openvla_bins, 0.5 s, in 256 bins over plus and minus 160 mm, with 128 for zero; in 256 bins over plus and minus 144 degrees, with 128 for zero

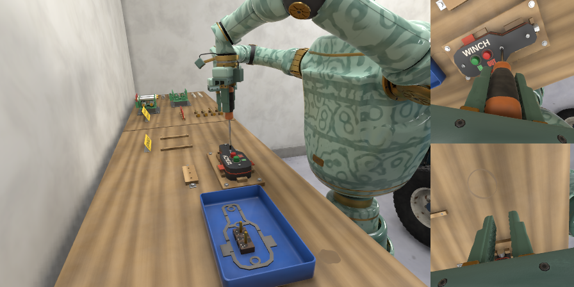R 32 -146 1019, 5 93 35, 98 -12 18, 18. L 41 -113 768, 5 94 35, 45 -33 83, 29. Base. Camera 375, -5 -93 -35

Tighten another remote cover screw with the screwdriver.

128 128 128 128 128 128 42 128 129 127 126 91 115 0 128 128 128
